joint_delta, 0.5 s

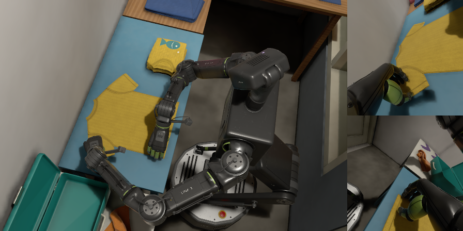R joints 51 12 -69 110 59 -75 -4, 319 115 808, -1 0 -100, 2 100 0, 29, tips 15 25 124, 21 69 125, 4 69 125, -12 69 122, -28 72 109. L joints 78 43 -87 76 103 -50 -35, 577 184 812, 1 -1 -100, -51 86 -1, 29, tips 15 -25 124, 21 -69 125, 4 -69 125, -12 -70 122, -28 -71 109. Torso joints 340. Base. Camera 238 673 2234, 4 -46 -89, -97 -22 7

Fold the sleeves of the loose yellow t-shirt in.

R491503494495493510493499t500500500i500500499m500500500r500500500l500500500 L498500486496509513490501t500500500i500501500m500500500r500500500l500500500 B500500500
